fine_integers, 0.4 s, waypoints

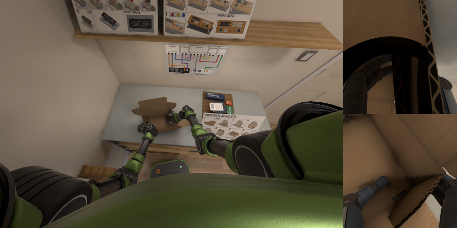R 558 -61 26, 54 56 -63, 84 -43 34, 54, tips 0 -29 143, 12 43 146, -12 43 147. L 522 149 26, 64 1 -77, -3 100 0, 15, tips 0 12 143, 12 -21 146, -12 -18 144. Base. Camera 91 -13 965, 46 -8 -88, -18 -98 0
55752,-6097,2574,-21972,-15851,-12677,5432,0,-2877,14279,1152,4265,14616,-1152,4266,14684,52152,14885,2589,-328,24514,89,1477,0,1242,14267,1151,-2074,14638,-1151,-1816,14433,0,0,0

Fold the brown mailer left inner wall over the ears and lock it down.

55513,-5971,1519,-22141,-16035,-12556,5844,0,-3705,14526,1152,3755,14613,-1152,3770,14674,52161,15087,2094,-280,24286,51,50,0,-441,13466,1151,-293,14050,-1151,-1027,14169,-26,14,5
